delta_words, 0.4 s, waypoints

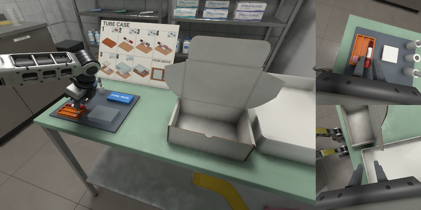R 367 145 294, -20 98 6, 31 0 95, 32. L -311 367 454, -46 87 14, 29 0 96, 22. Base. Head 13 39. Camera 411, 0 64 77, 100 0 0

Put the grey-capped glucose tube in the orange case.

R right 0 L right 3 up 26 away 1 tipaway 0 B500500500 E501500
